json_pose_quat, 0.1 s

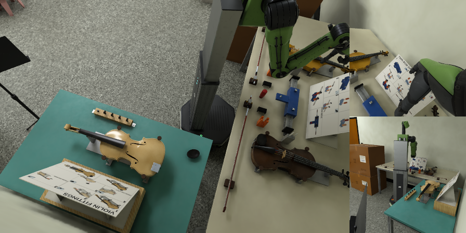R 473 -156 414, 0 0 -100, 100 0 0, 72, tips 15 -12 123, 16 105 124, 6 44 74, -10 40 66. Base. Camera -361 -934 1289, 2 45 -89, 100 1 3
{"arm": {"position": [0.473, -0.156, 0.414], "rotation": [0.001, 0.708, 0.706, -0.002], "gripper": 0.072, "thumb": [0.015, -0.012, 0.123], "index": [0.016, 0.105, 0.124], "middle": [0.006, 0.044, 0.074], "ring": [-0.010, 0.040, 0.066]}, "base": [0.000, 0.000, 0.000]}

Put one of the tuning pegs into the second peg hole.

{"arm": {"position": [0.473, -0.157, 0.414], "rotation": [0.001, 0.708, 0.706, -0.001], "index": [0.016, 0.106, 0.124]}, "base": [-0.011, 0.000, 0.000]}
